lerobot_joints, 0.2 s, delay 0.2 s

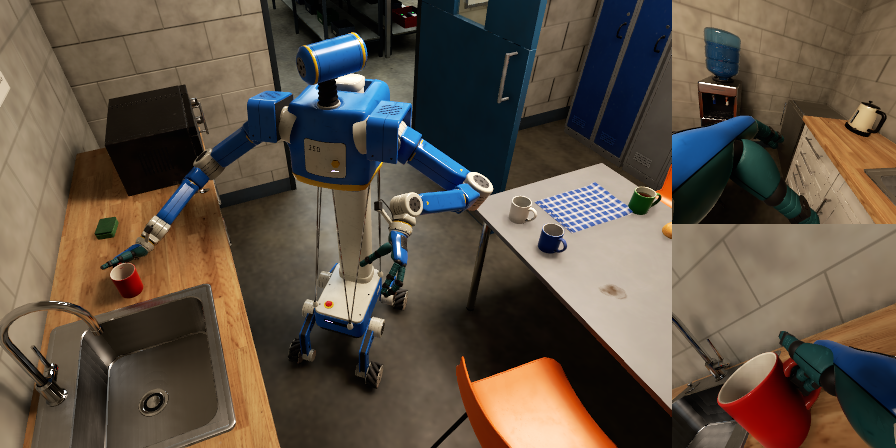R joints 14 56 -18 68 16 -4 122, 685 -527 954, 80 48 -35, 52 -86 0, 0, tips 63 96 79, 22 48 61, 5 49 65. L joints 3 64 3 129 34 -61 107, 567 319 1134, 60 -54 -59, -67 -74 0, 96, tips 15 12 123, 21 -106 124, 4 -106 125. Torso joints 692. Base. Camera 1341 575 2034, -69 -31 -65, -36 93 -7
{"right_j1.pos": 13.9, "right_j2.pos": 55.9, "right_j3.pos": -17.9, "right_j4.pos": 67.8, "right_j5.pos": 16.4, "right_j6.pos": -3.6, "right_j7.pos": 121.7, "right_grip.pos": 0, "right_thumb_x.pos": 63.2, "right_thumb_y.pos": 96.1, "right_thumb_z.pos": 79.3, "right_index_x.pos": 22.5, "right_index_y.pos": 48.4, "right_index_z.pos": 60.5, "right_middle_x.pos": 5.1, "right_middle_y.pos": 48.8, "right_middle_z.pos": 64.7, "left_j1.pos": 2.7, "left_j2.pos": 64.0, "left_j3.pos": 3.1, "left_j4.pos": 129.4, "left_j5.pos": 34.4, "left_j6.pos": -60.7, "left_j7.pos": 107.4, "left_grip.pos": 100, "left_thumb_x.pos": 15.2, "left_thumb_y.pos": 12.0, "left_thumb_z.pos": 123.1, "left_index_x.pos": 21.2, "left_index_y.pos": -105.7, "left_index_z.pos": 124.2, "left_middle_x.pos": 4.1, "left_middle_y.pos": -106.3, "left_middle_z.pos": 125.3, "t1.pos": 692.3, "forward.pos": 0.0, "left.pos": 0.0, "turn_left.pos": 0.0}

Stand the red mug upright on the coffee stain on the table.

{"right_j1.pos": 12.3, "right_j2.pos": 50.6, "right_j3.pos": -10.3, "right_j4.pos": 65.9, "right_j5.pos": 16.1, "right_j6.pos": 4.4, "right_j7.pos": 121.0, "right_grip.pos": 0, "right_thumb_x.pos": 57.2, "right_thumb_y.pos": 98.7, "right_thumb_z.pos": 78.3, "right_index_x.pos": 22.5, "right_index_y.pos": 48.4, "right_index_z.pos": 58.5, "right_middle_x.pos": 5.1, "right_middle_y.pos": 48.7, "right_middle_z.pos": 62.2, "left_j1.pos": 2.5, "left_j2.pos": 64.0, "left_j3.pos": 3.3, "left_j4.pos": 129.4, "left_j5.pos": 34.5, "left_j6.pos": -60.6, "left_j7.pos": 107.4, "left_grip.pos": 100, "left_thumb_x.pos": 15.1, "left_thumb_y.pos": 11.9, "left_thumb_z.pos": 123.1, "left_index_x.pos": 21.2, "left_index_y.pos": -105.6, "left_index_z.pos": 124.3, "left_middle_x.pos": 4.0, "left_middle_y.pos": -106.1, "left_middle_z.pos": 125.3, "t1.pos": 692.5, "forward.pos": 0.0, "left.pos": 0.0, "turn_left.pos": 0.0}
